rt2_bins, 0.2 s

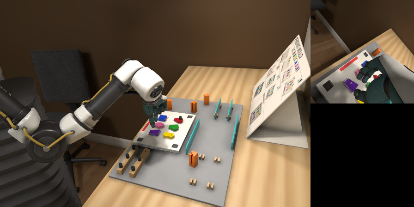R 489 -205 91, 1 0 -100, 50 87 0, 20, tips 15 29 125, 23 64 125, 6 64 125, -10 40 66, -21 39 60. Base. Camera 222 -856 559, 35 80 -49, 89 -45 -10

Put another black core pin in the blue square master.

0 89 117 127 128 128 128 203 128 128 128 128 128 128 128 128 128 128 128 128 128 128 128 128 128 128
